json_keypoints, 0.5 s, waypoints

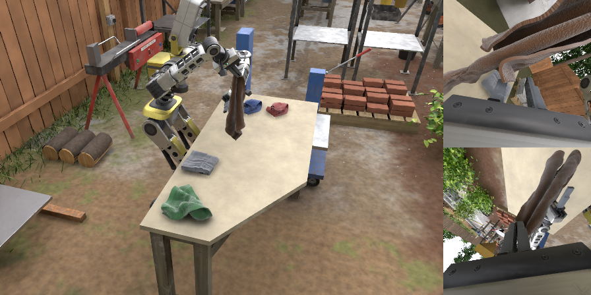R 454 -299 1196, 39 59 -71, -76 -24 -61, 4. L 403 -261 966, 6 -98 -21, -64 -20 74, 32. Base. Camera 831 -1738 1803, -25 79 -56, 95 30 1
{"right": {"points": [406.7, -369.8, 1281.7, 462.6, -296.6, 1203.7, 444.5, -302.3, 1189.1]}, "left": {"points": [395.7, -143.6, 991.1, 385.8, -265.9, 985.5, 419.5, -255.6, 946.7]}, "base": [0.0, 0.0, 0.000]}

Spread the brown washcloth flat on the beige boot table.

{"right": {"points": [406.5, -369.9, 1281.8, 462.4, -296.7, 1204.0, 444.3, -302.3, 1189.3]}, "left": {"points": [398.6, -144.2, 997.1, 395.5, -267.0, 995.7, 414.7, -255.8, 948.3]}}
